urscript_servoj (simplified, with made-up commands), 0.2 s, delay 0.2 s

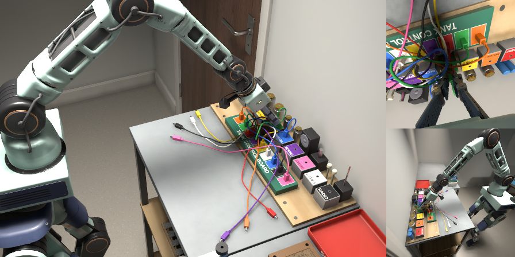R joints 2 44 6 97 -17 5 12, 712 37 84, 57 6 -82, -9 100 1, 11. Torso joints 398. Base. Camera 159 -909 1009, 22 71 -67, 95 -30 0
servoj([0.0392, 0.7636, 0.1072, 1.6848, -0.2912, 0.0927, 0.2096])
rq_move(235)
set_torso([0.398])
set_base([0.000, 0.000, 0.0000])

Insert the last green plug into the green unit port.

servoj([0.0301, 0.8041, 0.0961, 1.6728, -0.2910, 0.0798, 0.2107])
rq_move(255)
set_base([0.000, 0.000, -0.0001])
